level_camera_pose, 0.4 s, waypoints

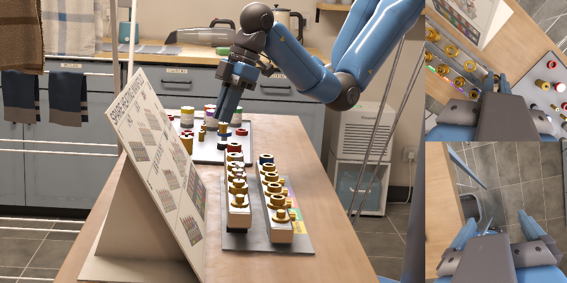R 92 385 2245, -34 94 0, 2 0 100, 94. L 38 326 1404, -29 94 -17, -51 0 86, 14. Base. Camera 1338, 1 27 96, 100 -5 0
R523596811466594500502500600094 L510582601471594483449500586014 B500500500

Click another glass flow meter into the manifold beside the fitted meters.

L514583578474594478435500576000
